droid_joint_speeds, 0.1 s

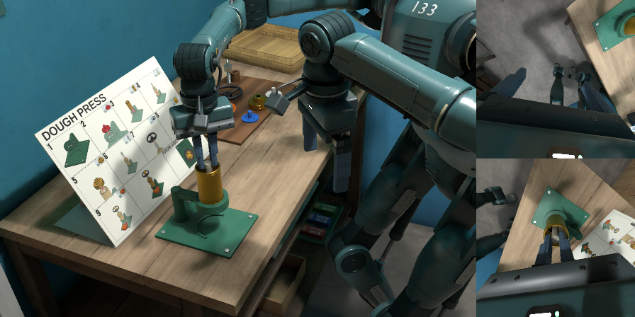R joints 89 6 -88 67 -92 91 148, 529 7 180, 1 0 -100, 100 4 1, 15. L joints 99 57 -80 120 -77 102 -116, 377 225 275, 0 0 -100, 0 -100 0, 110. Torso joints 389. Base. Camera 660 873 767, -18 -81 -56, -96 27 -8

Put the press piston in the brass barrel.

[-0.01, 0.00, -0.01, 0.00, 0.00, -0.01, 0.00, 1.00, 0.00, 0.00, 0.00, -0.01, 0.00, 0.00, 0.00, 0.00, -0.001, 0.000, 0.000, 0.00]
